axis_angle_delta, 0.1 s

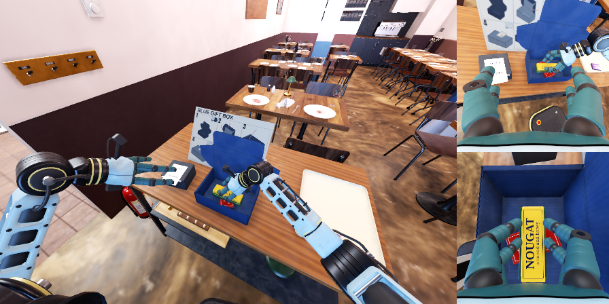R 513 97 61, 15 57 -81, 96 -26 0, 31, tips 19 -24 131, 19 23 131, -19 25 131, -19 -25 131. L 406 285 271, 67 -44 -60, -39 -89 22, 112, tips 19 66 131, 19 -66 131, -19 -66 131, -19 66 131. Base. Camera 136 17 620, 74 13 -66, 18 -98 0

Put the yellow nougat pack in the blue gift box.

right position: 0.0 0.0 -0.1; gripper: 4.7; thumb: 0.0 -1.2 0.0; index: 0.0 1.2 0.0; middle: 0.0 -0.9 -0.4; ring: 0.0 0.8 -0.4
left position: 0.0 0.0 0.0; rotation: 1.00 0.04 0.02 0.1
base: 0.0 0.0 0.0
